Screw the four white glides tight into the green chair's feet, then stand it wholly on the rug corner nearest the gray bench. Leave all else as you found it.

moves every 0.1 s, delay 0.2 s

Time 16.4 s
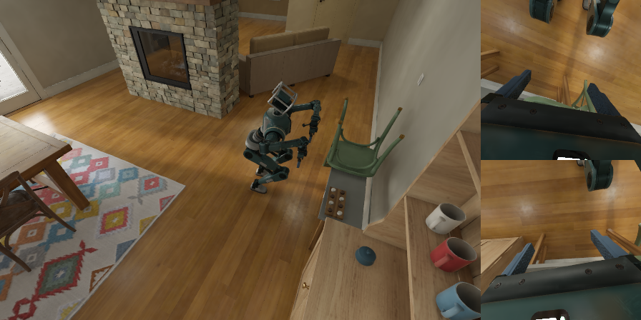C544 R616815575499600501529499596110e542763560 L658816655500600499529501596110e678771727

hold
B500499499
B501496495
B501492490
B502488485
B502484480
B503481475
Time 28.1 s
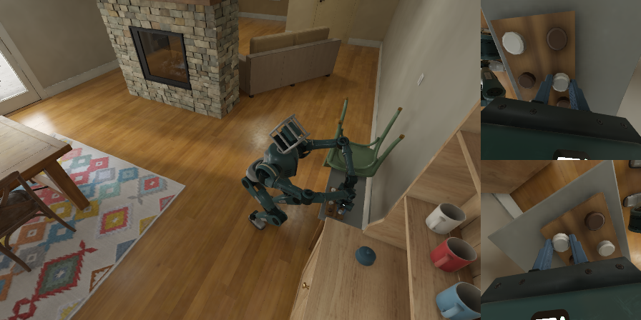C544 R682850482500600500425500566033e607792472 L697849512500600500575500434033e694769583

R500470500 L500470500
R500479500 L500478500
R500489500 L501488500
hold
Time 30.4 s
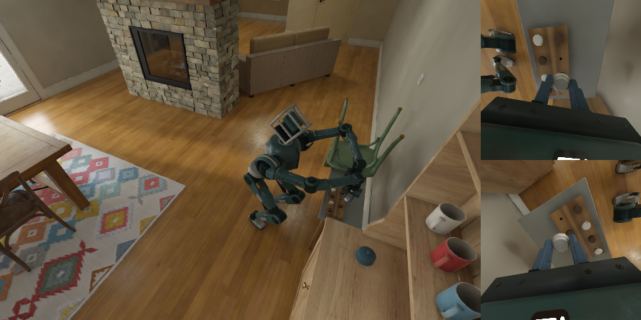C544 R681812482500600500425500566033e607761472 L697811513500600500575500434033e692739586

R500483500e500483500 L500483500e500482500
R500483500e500483500 L500483500e500482500
R500482500e500482500 L500482500e500482500
R500481500e500481500 L500481500e500482500
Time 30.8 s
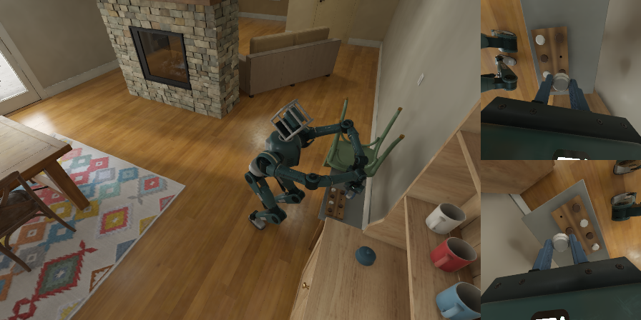C544 R681804482500600500425500566033e607754472 L697803513500600500575500434033e692731586

R500482500e500481500 L500482500e500482500
R500482500e500482500 L500482500e500482500
R500483500e500483500 L500483500e501482500
R500480500e500480500 L500480500e501480500
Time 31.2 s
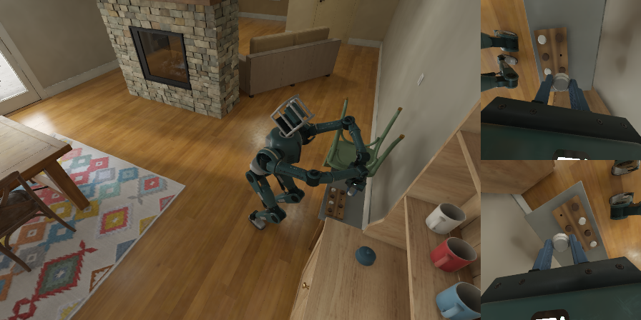C544 R681796482500600500425500566033e607746472 L697795513500600500575500434033e692724586

R500478500e500478500 L500479500e500478500
R500479500e500478500 L500479500e500478500
R500477500e500478500 L500477500e500477500
R500477500e500477500 L500477500e500477500
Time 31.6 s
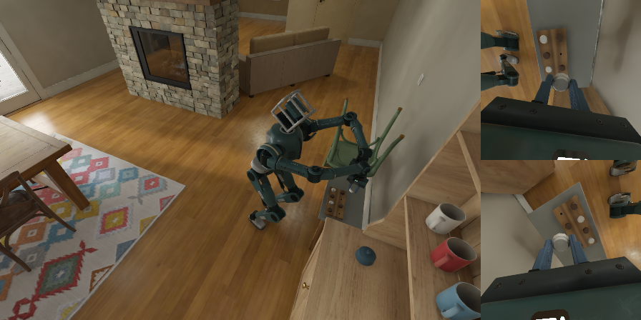C544 R681787482500600500425500566033e607737472 L697787513500600500575500434033e692715586

R500478500e500478500 L500477500e500478500
R500478500e500478500 L500478500e500478500
R500478500e500478500 L500478500e500478500
R500479500e500478500 L500479500e500479500
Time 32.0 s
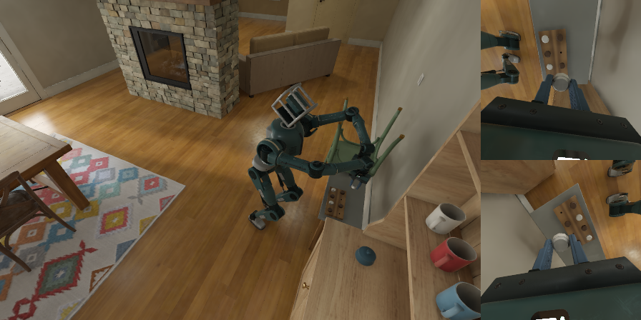C544 R682776482500600500425500566033e607727472 L697776513500600500575500434033e692705586

R500479500e500479500 L500479500e500479500
R500478500e500479500 L500478500e500478500
R500478500e500478500 L500478500e500478500
R500479500e500478500 L500478500e500478500
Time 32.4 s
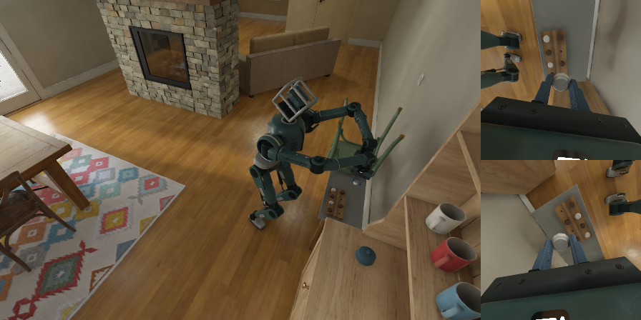C544 R682768482500600500425500566033e607718472 L697768513500600500575500434033e692696586

R500480500e500479500 L500480500e500479500
R500483500e500481499 L500483500e500480499
R500486500e500484499 L500486500e501483499
R500490500e500489499 L500490500e500487499
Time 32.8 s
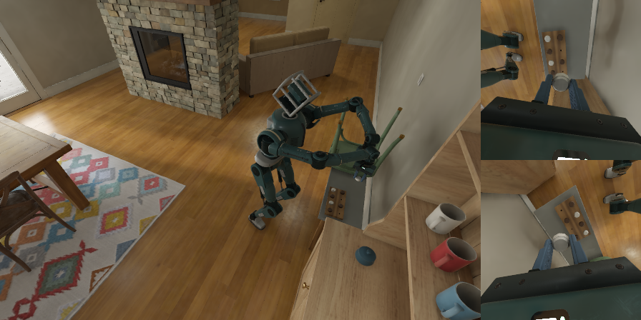C544 R682759482500600500425500566033e607708472 L697758513500600500575500434033e692686586

R500494500e500493500 L500494500e500493500
Le500499500
R500498500
hold
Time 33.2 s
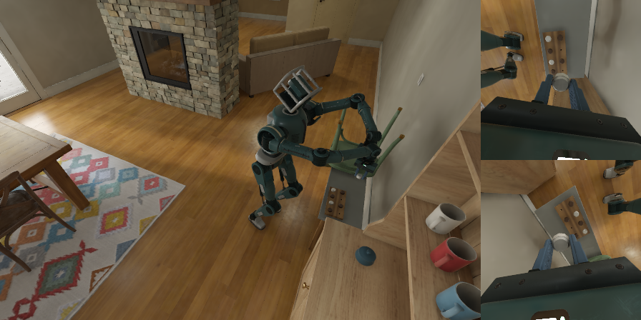C544 R681756482500600500425500566033e607705472 L697755513500600500575500434033e693683585

hold
hold
R498500500499490500500 L502497503500497500500
R497500501499478500500 L506495507501494500500
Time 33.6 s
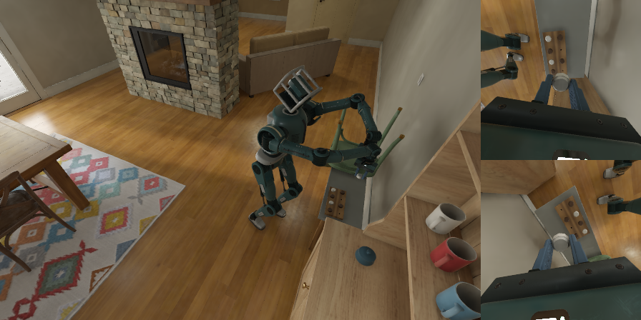C544 R681756482500600500425500566033e607705472 L697755513500600500575500434033e693683586

R496501502498466500500 L509493511501492500500
R494501502498456499500 L512491513501490499500
R492501503497450500500 L513489514500488499500
R491501503497446500500 L514488515500487500500
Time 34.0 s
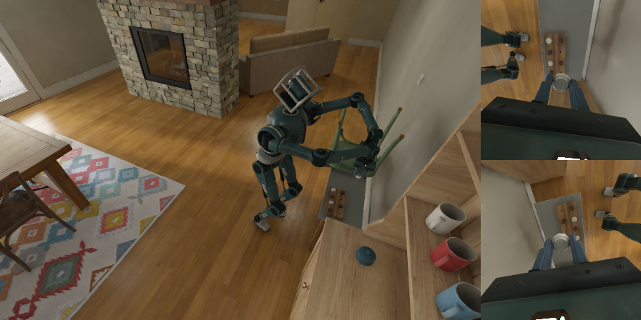C544 R680756482501600498403502524033e605705469 L700752517500600501582500443033e693682589

R492501504497445501500 L515488517501487500500
R491500503497444501500 L516488517501487500500
R490499504497444502500 L515488517501487500500
R490499503496444502500 L514488516500488500500
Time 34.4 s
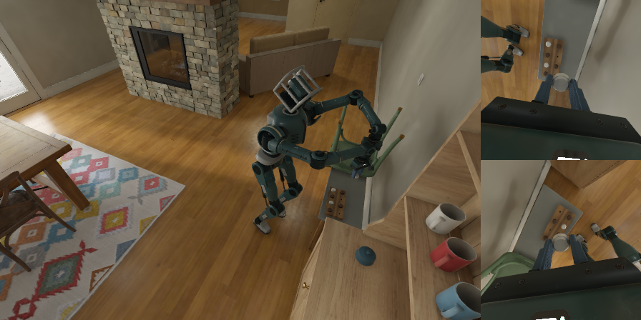C544 R676757484504600496416501446033e602705465 L707747524500600501592501460033e692681596

R490499504496444502500 L515488516500488499500
R489498504496445502500 L515489517500488499500
R489497504496445502500 L514489517501488500500
R489496504496444503500 L514489517500489500500
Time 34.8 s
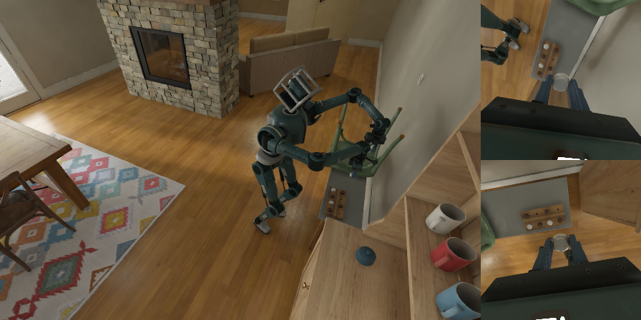C544 R671756486506600494484495402033e598704461 L713742531500600501597500477033e692680602

R489495504496444503500 L514488517500489500500
R489494504495444503500 L515488518500489500500
R489493505495444503500 L514489518501489500500
R488492505495444503500 L514489518500489500500e496495510
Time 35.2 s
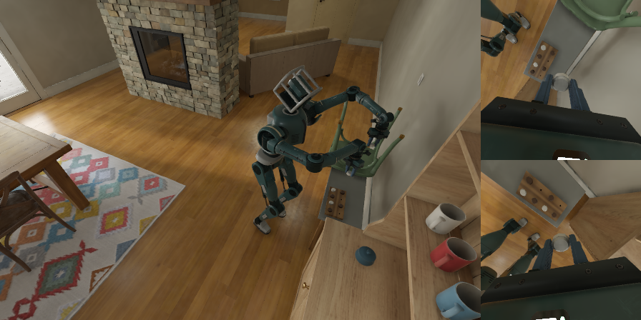C544 R666754487508599493562490422033e595703458 L719737538500600501600500494033e691680607

R487491505495444503500 L514489518500490500500e496496511
R487490505494444504500 L514488518500490499500
R487488506494444504500 L514488519500490499500
R486486506495445504500 L514488520500490500500
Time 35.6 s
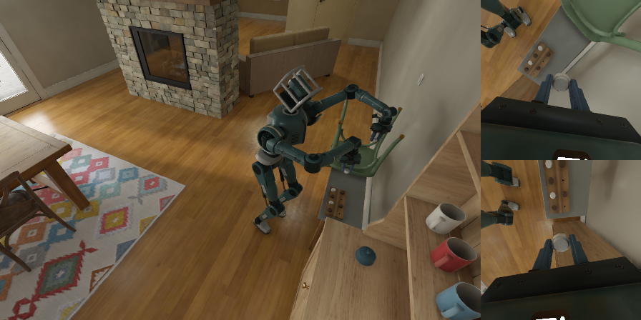C544 R661750490509599492599490494033e591701455 L725732546500600501600500510033e690679612

R485484506495445504500 L513489520500490500500
R484482507495443504500 L513488521501491500500
R484479509495444505500 L514488521501491500500
R482476511496444505500 L515488523500490500500
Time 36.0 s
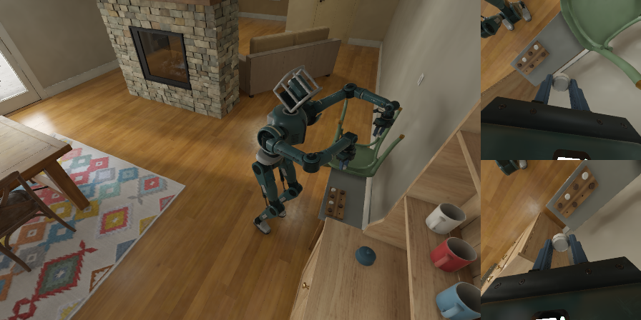C544 R655744492510599493572497570033e588698453 L731727555500600501597500524033e689679616

R480472513497444505500 L515487525500490499500
R478468515497445505500 L515486526500490499500
R475464519498448506500e496477504 L515486527500490500500
R475463521500455507500e497473507 L515487527500490500500
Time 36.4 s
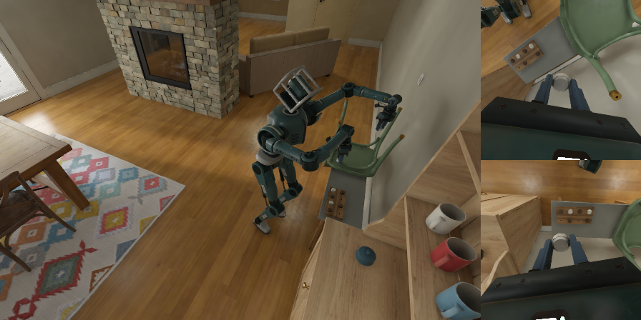C544 R646732498508600496496504600033e586693452 L738722565500600501592500539033e688679620

R479468519501466506500e500479508 L512489523500492499500
R484476515501478505500e502489506 L508492517500494499500
R491487508501489503500 L505496509
hold
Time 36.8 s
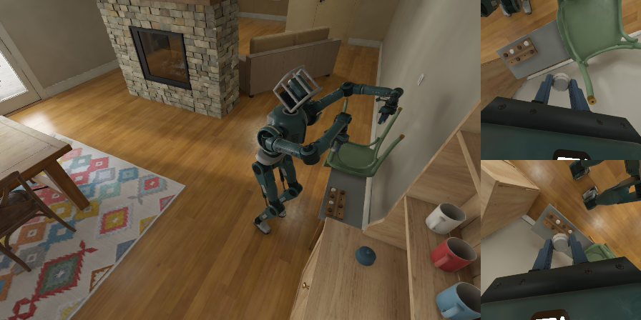C544 R637718506501600499446501584033e585684455 L743717575500600500587499549033e687680623

R500500500 L500500500500500500500
hold
hold
hold
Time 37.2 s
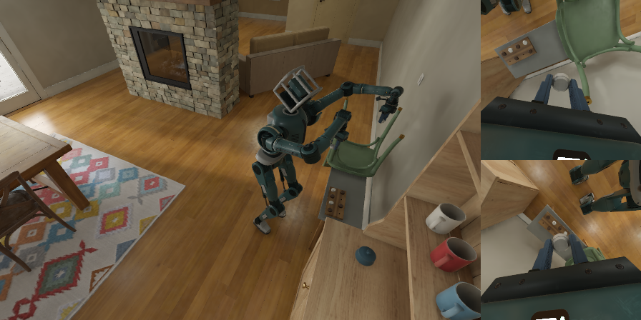C544 R636717506500600500444500583033e586684455 L743717576500600500587500550033e687680623

B499501500
B499502499
L500500500 B498505498
B497508498
B496510497
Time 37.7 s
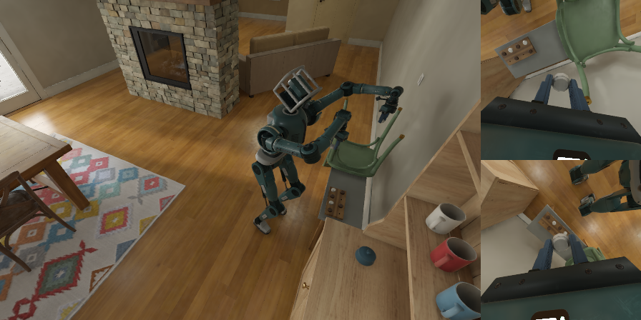C544 R636717507500600500444500583033e586684456 L743717576500600500587499550033e688680623

B495513496
B495515496
B494518495
B493520494
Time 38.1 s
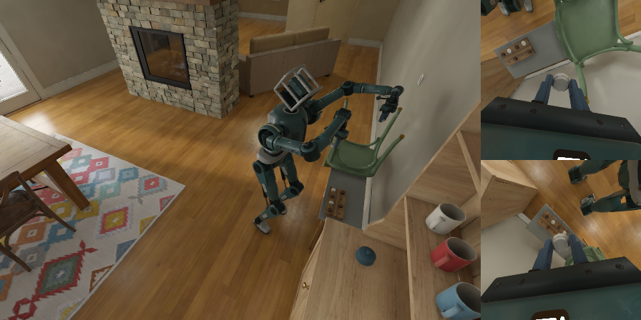C544 R638717511500600500445500584033e587684461 L745717579500600500587499549033e691680627

B492522494
B491525493
B491527492
B490528492
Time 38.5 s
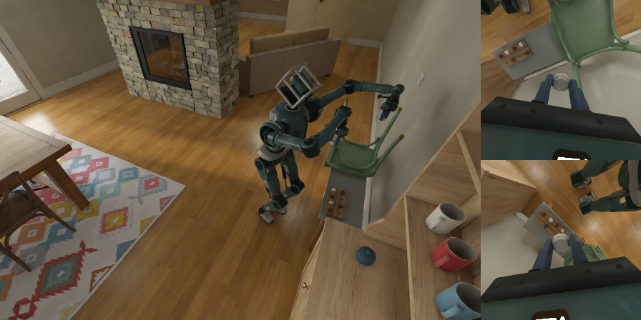C544 R641717518500600500446500584033e589684470 L750717585500600500588499548033e696680634

B489530492
B489532491
B488534490
B488535490
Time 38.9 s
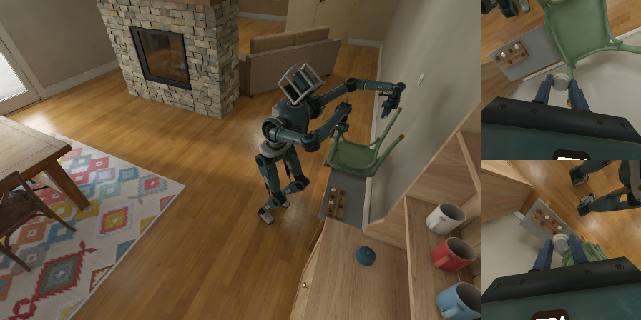C544 R645717529500600500449500586033e592684482 L756717593500600500589499545033e703680644

B487537489
B487538489
B486538489
B486539489
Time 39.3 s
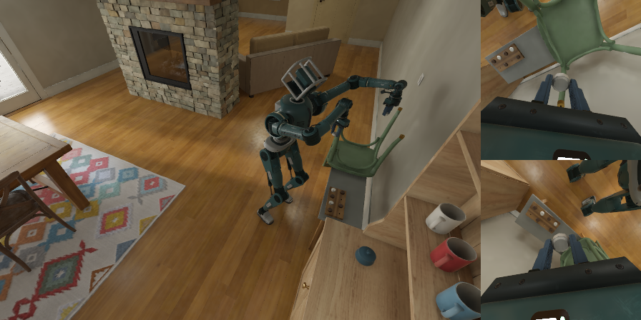C544 R652717543500600500452500588033e597684497 L764717603500600500591500542033e713680654

B486540489
B486540488
B486540488
B486541488
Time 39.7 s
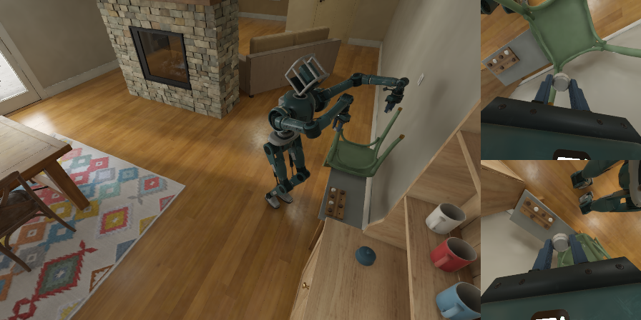C544 R658717555500600500454500589033e602684512 L772717612500600500592499539033e723680666

B486541489
B486540489
B486540489
B486539488
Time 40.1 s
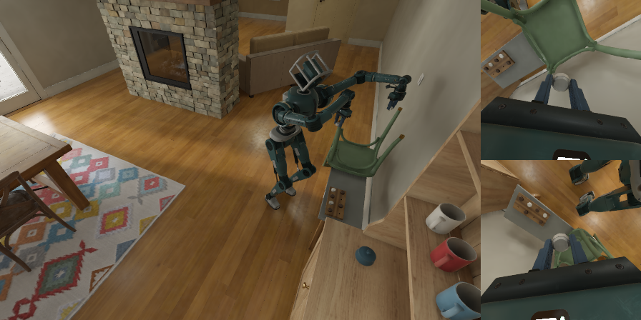C544 R665717569500600500457500590033e608684528 L781717622500600500593500536033e734680678

B487538489
B487538489
B487537490
B487535490
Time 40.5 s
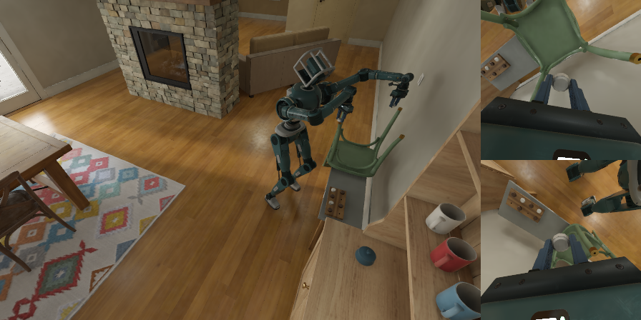C544 R673717582500600500461500592033e614684543 L791717631500600500594499533033e746680688

B488534490
B489533490
B489530491
B490528492
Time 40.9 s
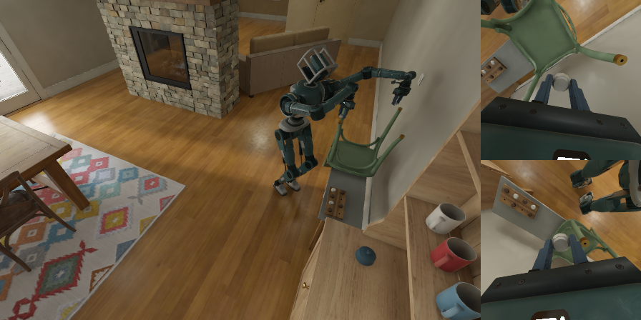C544 R680717594500600500463500593033e620684556 L799717639500600500595499530033e756680697

B491527493
B491525493
B492523493
B493520494
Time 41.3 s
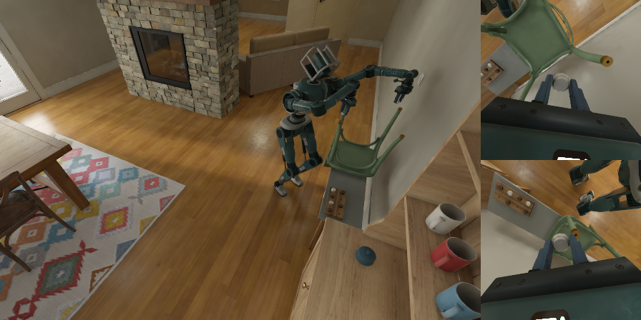C544 R686717603500600500466500594033e625684567 L806717645500600500596499528033e764680704

B493518495
B494516496
B495514496
B496511497
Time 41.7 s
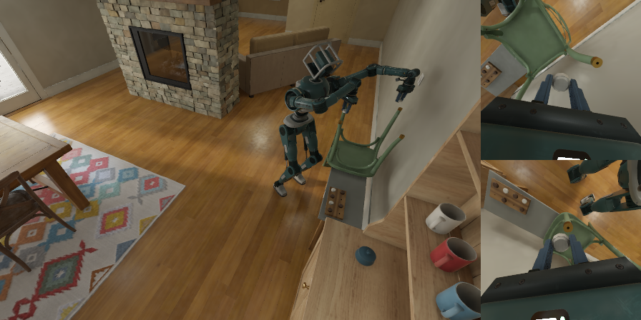C544 R690717609500600500467500594033e628684574 L811717649500600500597500526033e770680709

B497508497
B498505498
hold
hold
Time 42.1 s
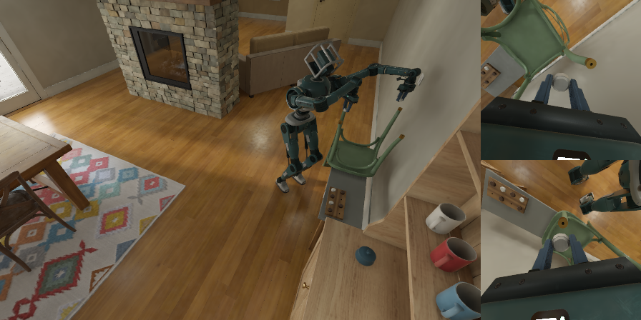C544 R692717613500600500468500595033e630684577 L814717651500600500597500525033e772680711

hold
R501507501 L508506503500497500500
R502514502 L517514507500493500500
R503523503500499500500 L527522510500488500500
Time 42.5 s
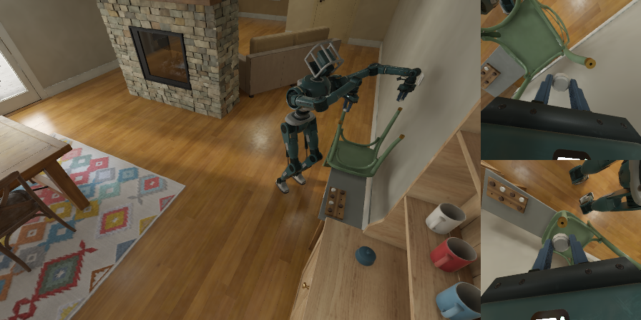C544 R692717613500600500468500595033e630685577 L814717651501600500597499525033e773680711

R504527504 L533525511500486500500e506515492
R503527504500499500500 L533525512500486500500
R503524503 L529523511500488500500
R502518503500499500500 L522517508500491499500
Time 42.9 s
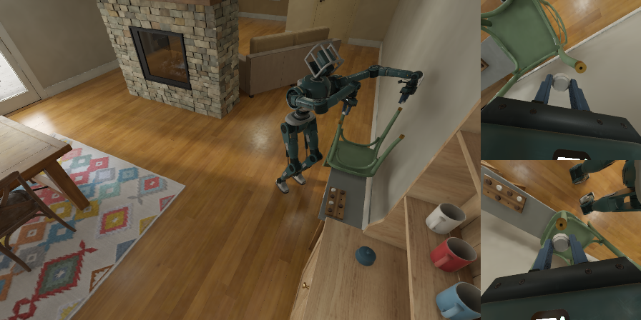C544 R694727614500600500467500594033e631690576 L826726656500600500591500542033e775685708

R501512502 L514511504500494499500
R500507501 L508506503500496499500
R500503500 L504503501
R500501500 L502501501500499500500
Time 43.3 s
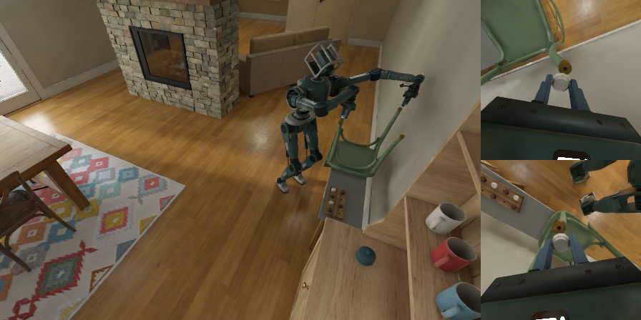C544 R694734615500600500466500594033e632693575 L834733659500600500585500553033e776688704

hold
hold
hold
R495501497 L496502505
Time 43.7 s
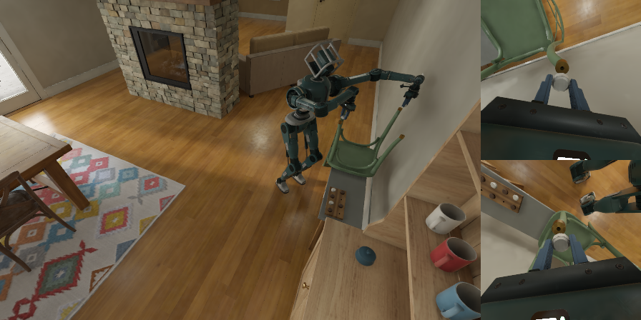C544 R694735615500600500466500594033e632693575 L835734659500600500584500554033e776688704

R490503495 L494504509
R490504496 L495505509
R494505498 L497505505
R498505499 L498506502
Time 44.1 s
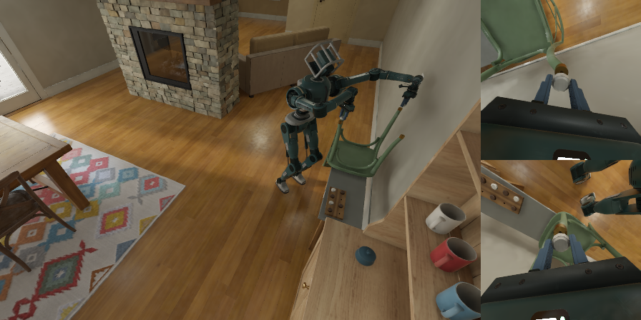C544 R691736614500600500466500594033e629694574 L834735662500600500584500554033e776689709

R500505500 L499506501
R500505500 L500505501
R500505500 L500505500
R500504500
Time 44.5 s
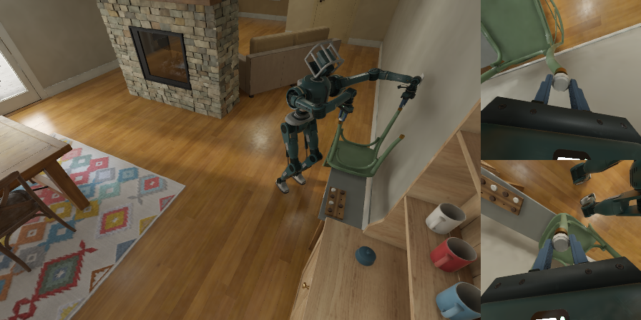C544 R691738614500600500466500594033e629696573 L833737662500600500584500554033e776690711

hold
hold
hold
R500502500500524500500 L501503500500524500500
R500505500500549499500e497492501 L501505500500549500500e502509502
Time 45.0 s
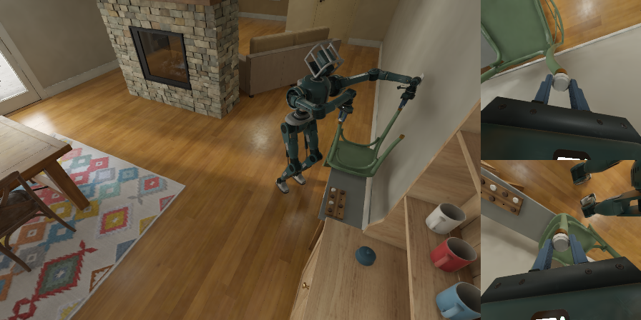C544 R691739614500600500466500594033e629696573 L833738662500600500584500554033e776690711

R501504500500559499500e496489501 L500504501500559500500
R501503500501558500500e497491501 L501502500500558500500
R501503500501559500500 L501502500500559500500
R501503501501559499500 L501502500500559500500
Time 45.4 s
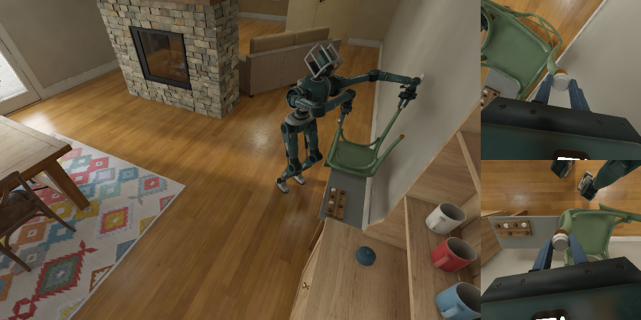C544 R691740614500600500543500590033e628692574 L833739662500600500598500478033e777693711

R501503501501559499500e497489502 L501502500500559500500
R501502501501559499500 L501502500500559500500
R502502501501559499500 L501502500500560500500
R502502501501558499500 L501502500500559500500
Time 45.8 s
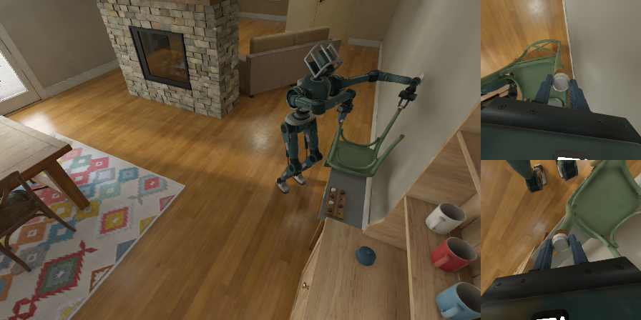C544 R691740614499600499597501524033e627687575 L833739662500600500545500411033e777693711

R502502501501560498500e496487504 L501502500500559500500
R502502501501559498500 L501502500500558500500
R502502500501559498500 L501502499500559500500e500499499
R502502500501559498500 L501502499500560500500
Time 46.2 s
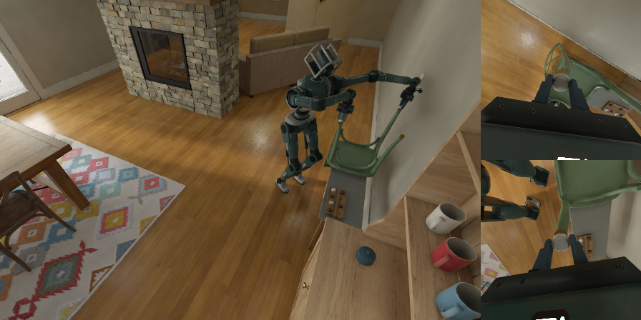C544 R691740614499600500581501441033e626682577 L833739662500600500461500408033e777695712

R502502500500559499500e497484506 L501502499500559500500
R502502500500559499500 L501502499500559500500
R502502500500558499500 L501502499500559500500
R502502500500559499500e499483509 L501502499500560500500
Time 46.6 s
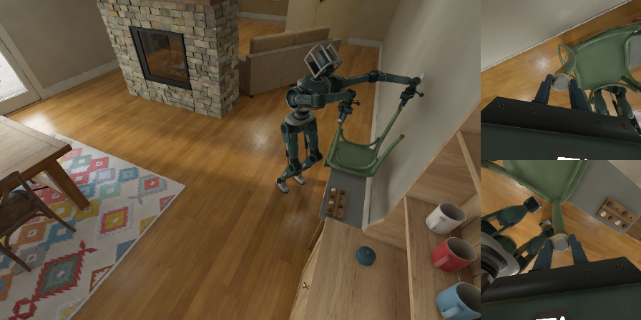C544 R691740614500600500506500400033e625676579 L833739663500600500404500471033e777695711

R502502500500559499500 L501502499500560500500
R502502500501559499500 L500502499500559500500
R502502500501560499500e499482512 L500502499500560500500
R502502500500560499500 L500502499500560500500
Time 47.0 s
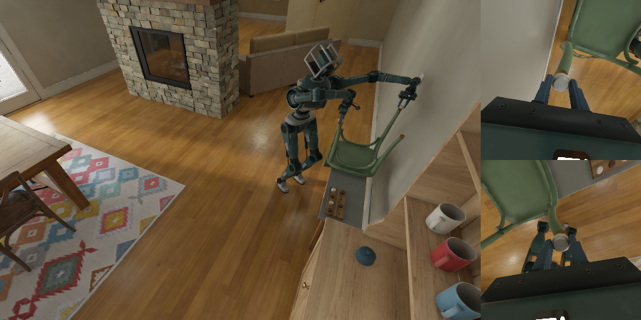C544 R691740613499600500427500431033e624669583 L833739663500600500417500555033e777695711

R502502500500559499500 L500502499500559500500e500497499
R502502500501558499500 L500502499500559500500
R502502500500559498500 L500502499500560500500
R502502500500555498513e501480519 L500502500500555500513
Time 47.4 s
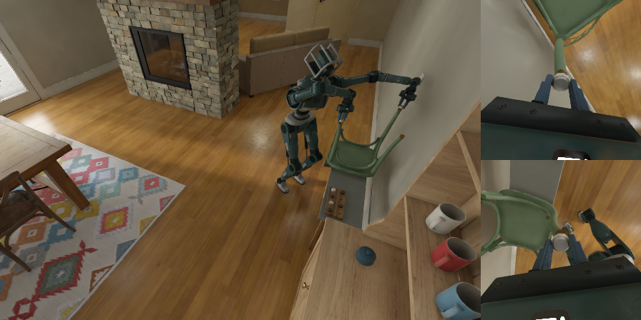C544 R691740613499600500401499513033e624661589 L833739662500600500490500600033e777695711

R502502500500535499500 L500502500500535500500
R501502500500513499500
R500500500
R500499500500496499500 L500499500500496500500
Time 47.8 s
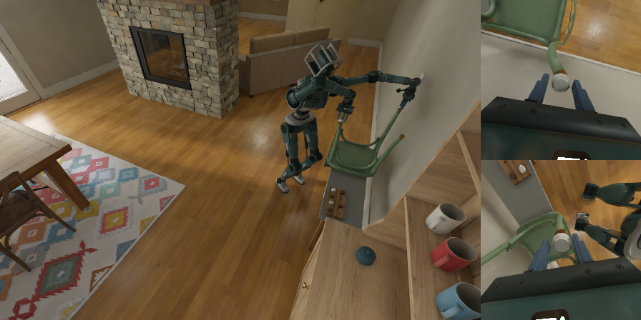C544 R691741613500600500421499561046e625656594 L833740662500600500542500591046e777695711

R500499500500475500500 L500499500500475500500
R500500500499453500500 L500500499500453500500
R501500500499442500500 L500500499500442500500
R500500500499441500500 L500500500500441500500
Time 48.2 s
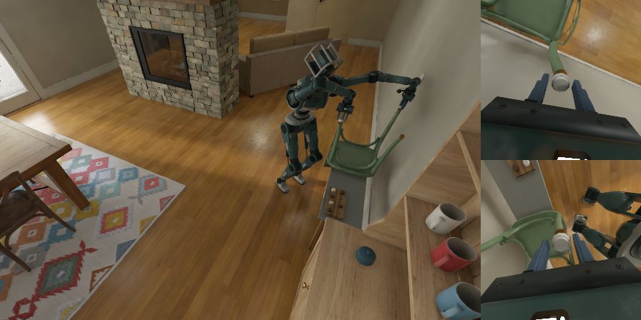C544 R691740613500600500405500530046e624659590 L833740662500600500507500600046e777695711

R500500500500441500500 L500500501500441500500
R500501500500441501500 L500500500500440500500e499497500
R500500500499441500500 L500500499500440500500
R500500500499440500500e501515490 L500500500500440500500
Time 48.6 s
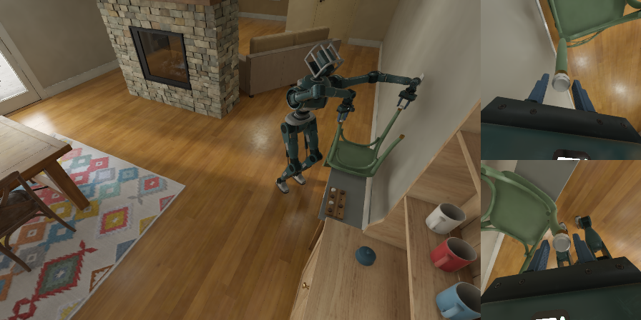C544 R691740614500600500416500445046e624668584 L833740662500600500428500569046e777695711

R500500500499439500500 L500500500500440500500
R500501500499440500500 L500500500500440500500
R500501500500441501500 L500500500500441500500
R500500500500441501500 L500500500500440500500
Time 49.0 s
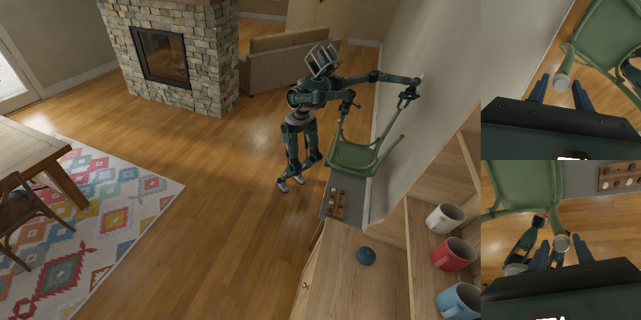C544 R691740614500600500491500400046e625675579 L833740662500600500401500487046e777695711

R500500500499440500500e501513495 L500500500500440500500
R500501500499440500500 L500500501500441500500e500497500
R500500500500440500500 L500500500500440500500
R500500500500441500500 L500500499500440500500
